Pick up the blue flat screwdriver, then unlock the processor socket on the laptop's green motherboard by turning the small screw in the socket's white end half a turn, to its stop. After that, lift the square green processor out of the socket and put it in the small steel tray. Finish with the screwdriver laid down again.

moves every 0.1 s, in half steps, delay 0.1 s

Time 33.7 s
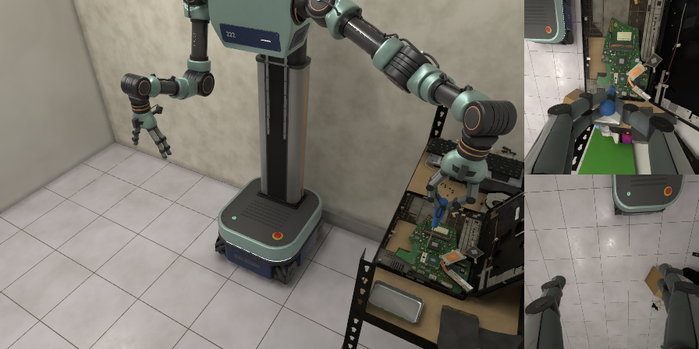C538 R394689537500600500586500449126t500425646i512574647m488574647e432657602 L602656421492600505586510449009t500511644i512486646m488485646e592604497

L498510503
L499506504
L499504504
L500504503
L499504504
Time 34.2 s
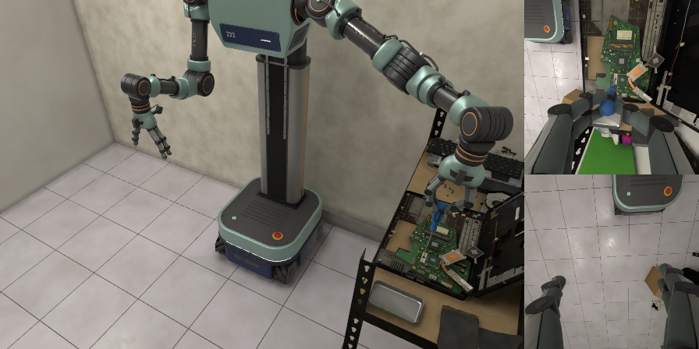C538 R394689537500600500586500449126t500425646i512574647m488574647e432657602 L602659422492600505586509450009t500511644i512486646m488485646e591605497

L498502503
hold
hold
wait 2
L499494504
L500488503
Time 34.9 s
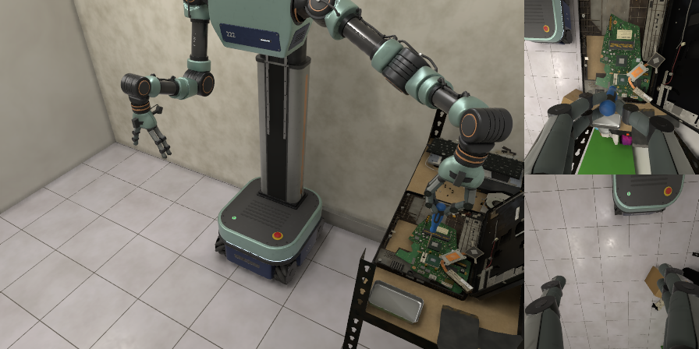C538 R394689537500600500586500449126t500425646i512574647m488574647e432657602 L602660422492600505586509449009t500511644i512486646m488485646e591606497

L500488503
L499492502
hold
hold
hold
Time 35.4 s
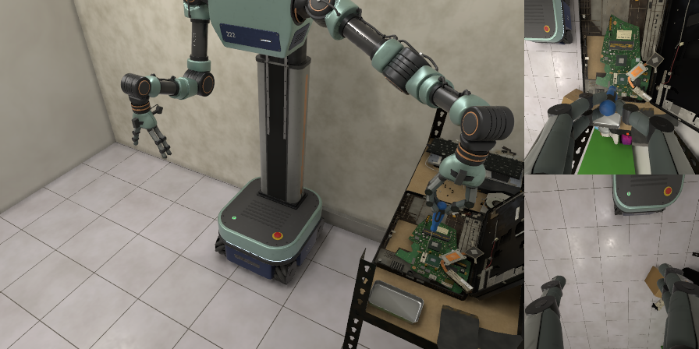C538 R394689537500600500586500449126t500425646i512574647m488574647e432657602 L602659421492600505586509449009t500511644i512486646m488485646e591605497

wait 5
L499496504
hold
hold
hold
L499496504t500480491i500521490m500523488
hold
hold
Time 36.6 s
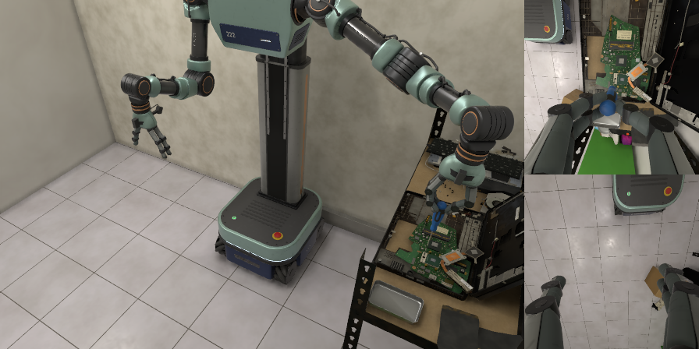C538 R394689537500600500586500449126t500425646i512574647m488574647e432657602 L602659421492600505586509449009t500512645i512486646m488485646e591605497

L499498504
L499500504
L499502504
L498504503
L498504503
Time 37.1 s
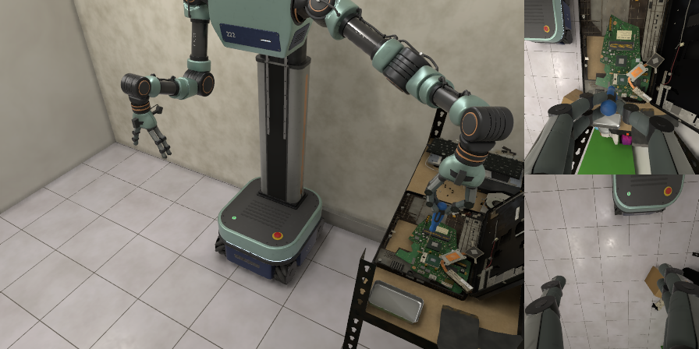C538 R394689537500600500586500449126t500425646i512574647m488574647e432657602 L602660422492600505586509450009t500512645i512486646m488485646e591605497

hold
L500498503
hold
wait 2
L499498504
L499500504
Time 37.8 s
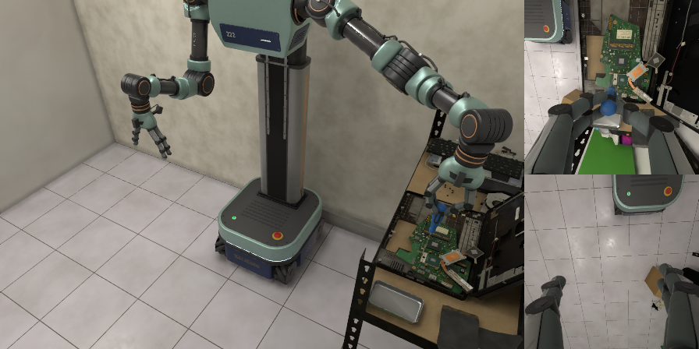C538 R394689537500600500586500449126t500425646i512574647m488574647e432657602 L602660421492600505586509449009t500512645i512486646m488485646e591606497

L499500504
hold
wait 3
L500492503t500478489
L500486503
L499486502
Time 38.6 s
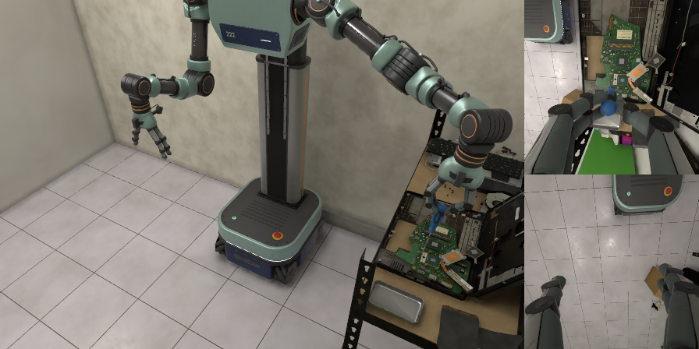C538 R394689537500600500586500449126t500425646i512574647m488574647e432657602 L602660422492600505586509450009t500512645i512486646m488485646e591606497

hold
hold
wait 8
L499498504
L499500504
L499502504
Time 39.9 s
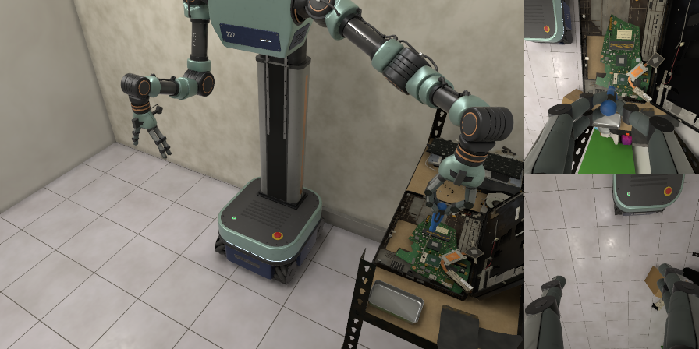C538 R394689537500600500586500449126t500425646i512574647m488574647e432657602 L602659421492600505586509449009t500512645i512486646m488485646e591605497

L499504504
hold
hold
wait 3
L500500503
hold
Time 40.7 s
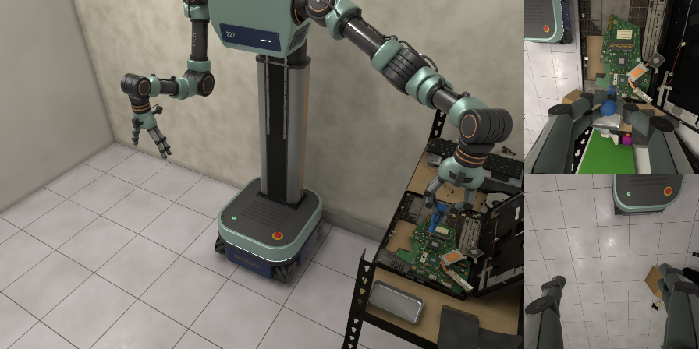C538 R394689537500600500586500449126t500425646i512574647m488574647e432657602 L602660422492600505586509449009t500512645i512486646m488485646e591606497

L498500503
hold
hold
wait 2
L500492503
L500486503
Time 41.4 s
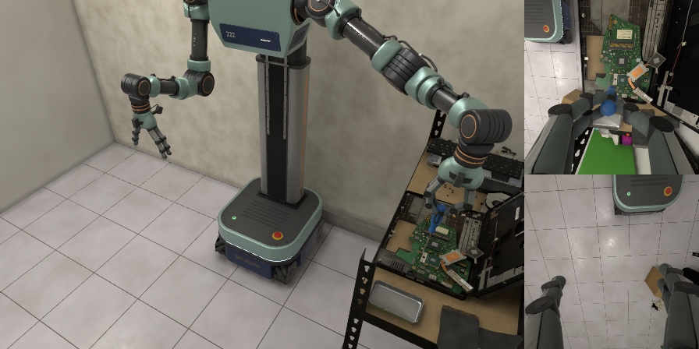C538 R394689537500600500586500449126t500425646i512574647m488574647e432657602 L602661422492600505586509449009t500512645i512486646m488485646e591606497

L499486502
hold
hold
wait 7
L499498504
hold
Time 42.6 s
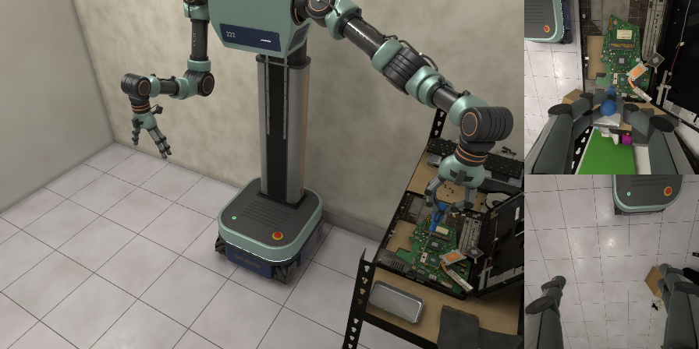C538 R394689537500600500586500449126t500425646i512574647m488574647e432657602 L602659421492600505586509449009t500512645i512486646m488485646e591605497

L499500504
L499502504
L499504504
hold
hold
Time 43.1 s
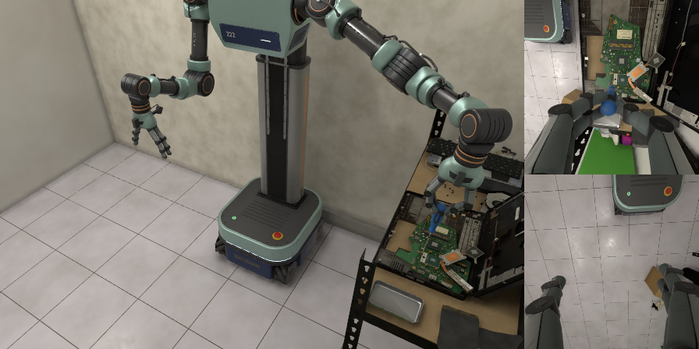C538 R394689537500600500586500449126t500425646i512574647m488574647e432657602 L602660422492600505586509449009t500512645i512486646m488485646e591606497

hold
hold
hold
L500498503
L500500503
hold
L499500504
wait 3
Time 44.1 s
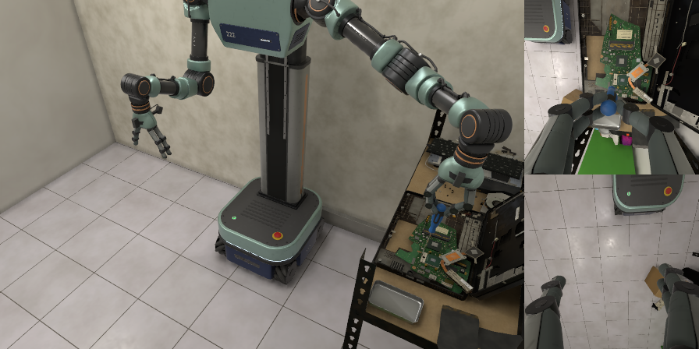C538 R394689537500600500586500449126t500425646i512574647m488574647e432657602 L602661422492600505586509449009t500512645i512486646m488485646e591606497

L499492502
L499486502
hold
L499492504
hold
hold
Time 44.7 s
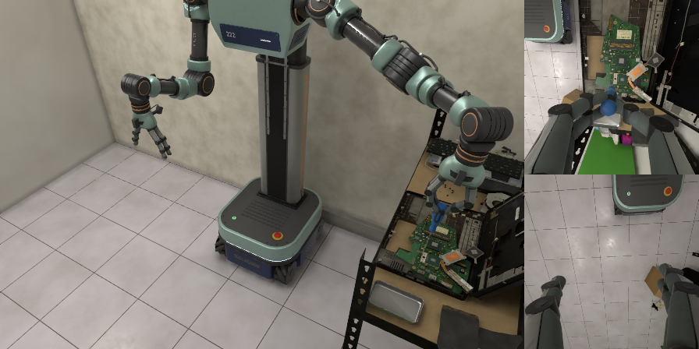C538 R394689537500600500586500449126t500425646i512574647m488574647e432657602 L602659421492600505586509450009t500512645i512486646m488485646e591605497

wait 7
L499498504
L499500504
L499502504
L499504504
hold
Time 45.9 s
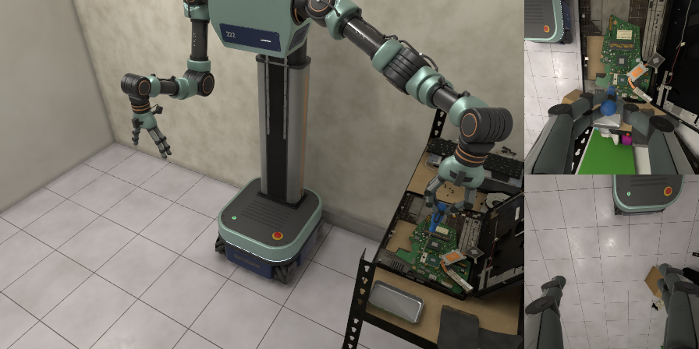C538 R394689537500600500586500449126t500425646i512574647m488574647e432657602 L602660422492600505586509449009t500512645i512486646m488485646e591606497

hold
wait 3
L499500502
L499502502
hold
Lm500522489
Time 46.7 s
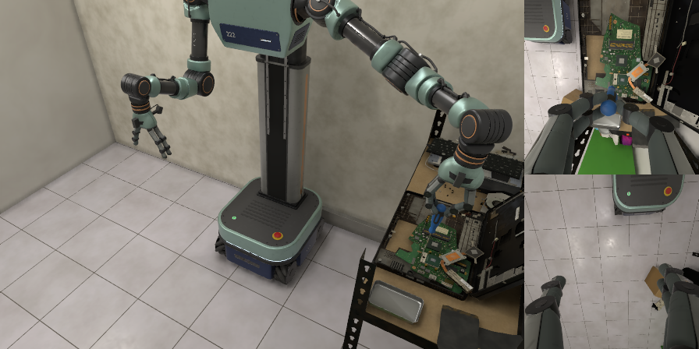C538 R394689537500600500586500449126t500425646i512574647m488574647e432657602 L602661421492600505586509449009t500512645i512486646m488485646e591606497

hold
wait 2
L499492504
L499486504
L500486503
hold
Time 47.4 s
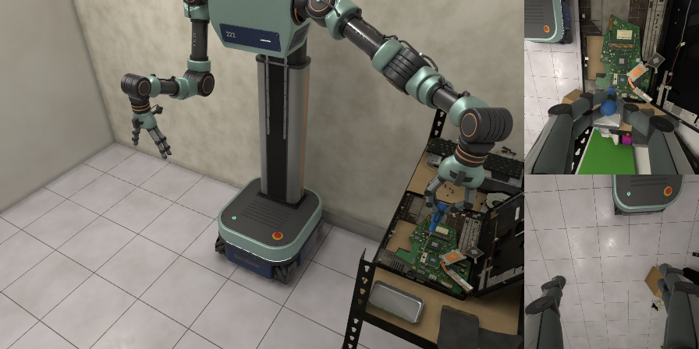C538 R394689537500600500586500449126t500425646i512574647m488574647e432657602 L602659421492600505586509450009t500512645i512486646m488485646e591606497

L498496503
hold
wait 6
L499498504
hold
L500500503
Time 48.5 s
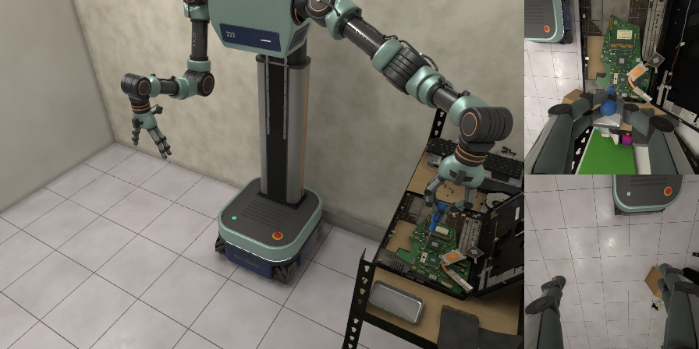C538 R394689537500600500586500449126t500425646i512574647m488574647e432657602 L602659421492600505586509449009t500512645i512486646m488485646e591605497

L500502503
L499504504
hold
hold
hold
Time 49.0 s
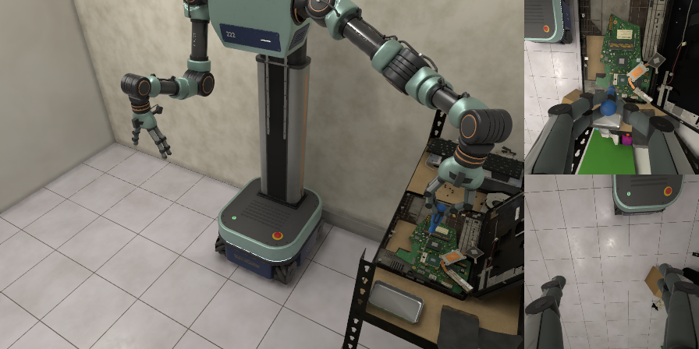C538 R394689537500600500586500449126t500425646i512574647m488574647e432657602 L602660422492600505586509449009t500512645i512486646m488485646e591606497

hold
hold
L498500503
hold
L499500504
L500500503
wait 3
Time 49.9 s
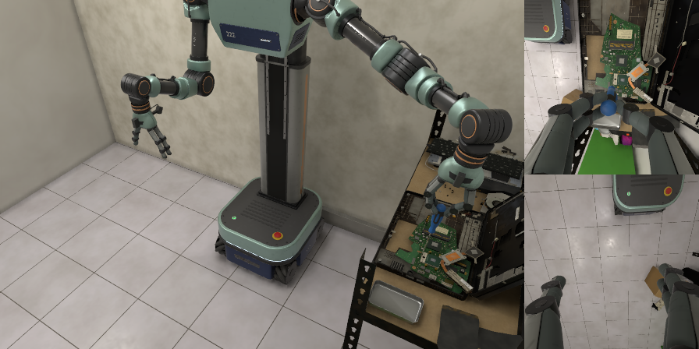C538 R394689537500600500586500449126t500425646i512574647m488574647e432657602 L602661421492600505586509449009t500512645i512486646m488485646e591606497

L499492504
L499486504
L500486503
hold
hold
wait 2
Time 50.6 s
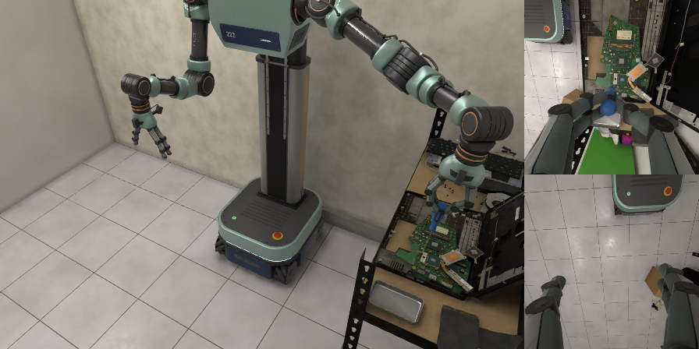C538 R394689537500600500586500449126t500425646i512574647m488574647e432657602 L602659421492600505586509449009t500512645i512486646m488485646e591605497

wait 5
L499498504
L499500504
L499500504
L499502504
L500504503
hold
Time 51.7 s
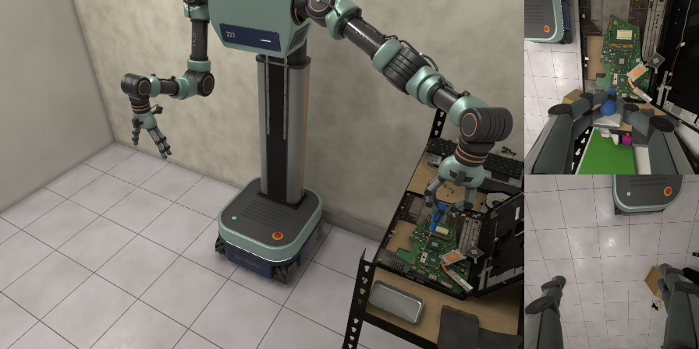C538 R394689537500600500586500449126t500425646i512574647m488574647e432657602 L602660422492600505586509449009t500512645i512486646m488485646e591606497

hold
hold
L499496504
hold
hold
hold
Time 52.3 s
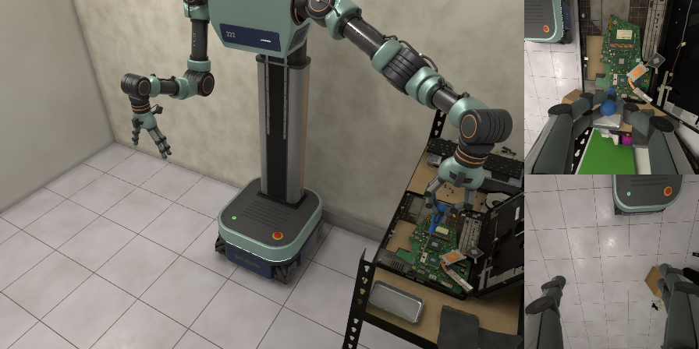C538 R394689537500600500586500449126t500425646i512574647m488574647e432657602 L602661422492600505586509450009t500512645i512486646m488485646e591606497

L498498503
L498500503
hold
hold
L500500503
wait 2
L499494504
L499488504
L499486502
hold
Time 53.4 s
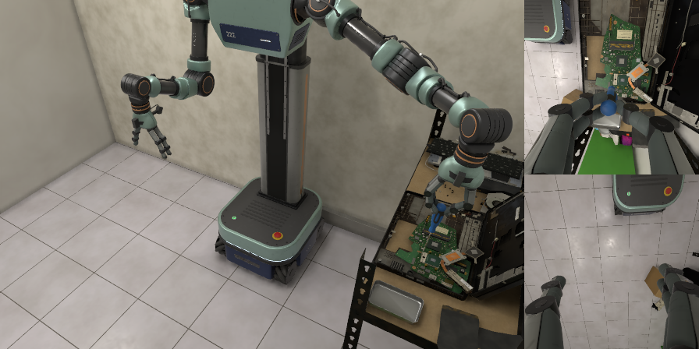C538 R394689537500600500586500449126t500425646i512574647m488574647e432657602 L602660422492600505586509450009t500512645i512486646m488485646e591606497

hold
hold
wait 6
L499498504m500521490
L499500504
L500500503
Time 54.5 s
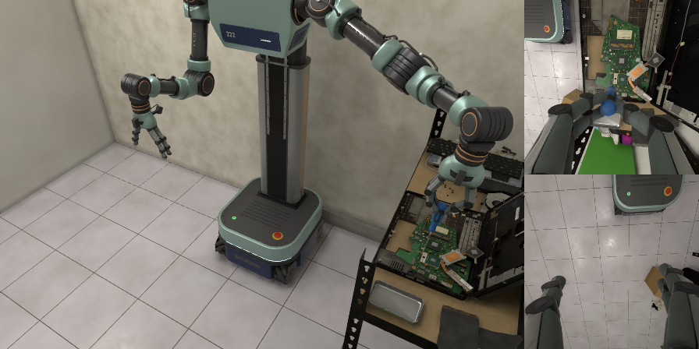C538 R394689537500600500586500449126t500425646i512574647m488574647e432657602 L602659421492600505586509449009t500512645i512486646m488485646e591605497

L500502503
L499502504
L499502504
hold
hold
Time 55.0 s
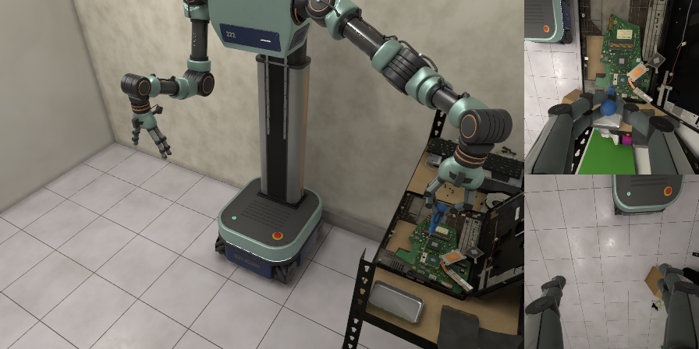C538 R394689537500600500586500449126t500425646i512574647m488574647e432657602 L602661421492600505586509449009t500512645i512486646m488485646e591606497

hold
hold
L499498504
L499500504
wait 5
L499494502
L499488502
L500486503
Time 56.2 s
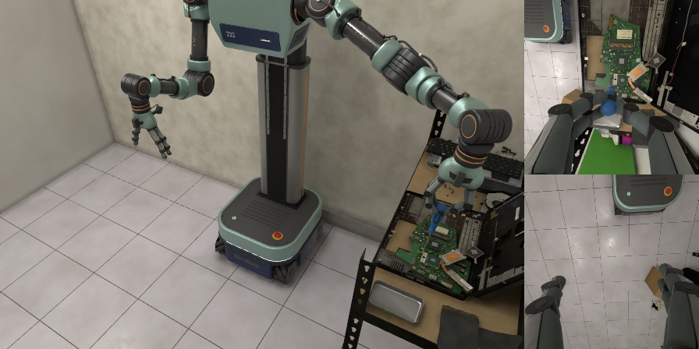C538 R394689537500600500586500449126t500425646i512574647m488574647e432657602 L602661421492600505586509449009t500512645i512486646m488485646e591606497

L499490504
hold
hold
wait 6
L500498503
hold
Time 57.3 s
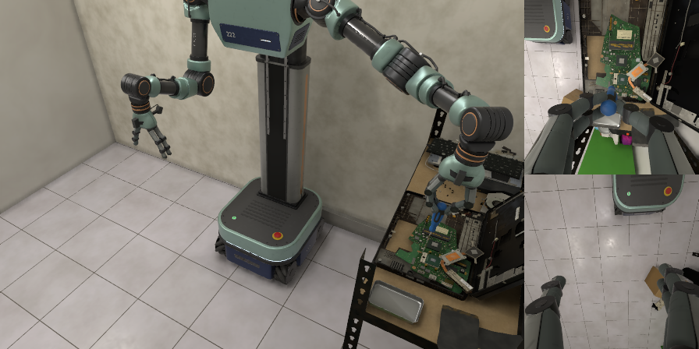C538 R394689537500600500586500449126t500425646i512574647m488574647e432657602 L602659421492600505586509449009t500512645i512486646m488485646e591605497

L499500504
L499502504
L499504504
hold
hold
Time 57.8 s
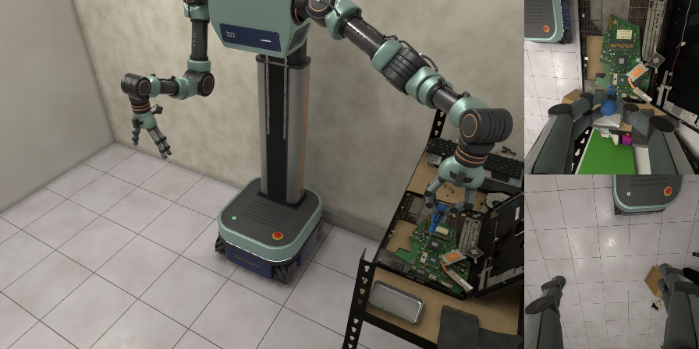C538 R394689537500600500586500449126t500425646i512574647m488574647e432657602 L602660421492600505586509449009t500512645i512486646m488485646e591606497

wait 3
L500498503
L500500503
L499502504
hold
hold
